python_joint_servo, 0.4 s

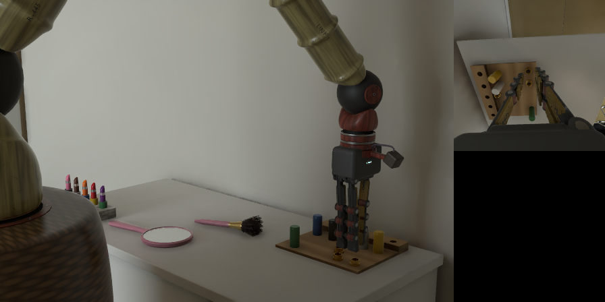R joints 18 35 32 73 0 40 -109, 654 -201 63, 0 0 -100, -100 0 0, 26. Torso joints 248. Base. Camera -308 -874 477, 67 71 -21, 73 -69 -1
arm.servo_j([0.314, 0.608, 0.556, 1.270, 0.007, 0.703, -1.894])
arm.gripper.move(0.026)
torso.move(0.248)
base.move(0.000, 0.000, 0.000)

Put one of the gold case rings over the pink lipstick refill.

arm.servo_j([0.318, 0.637, 0.564, 1.253, -0.003, 0.673, -1.890])
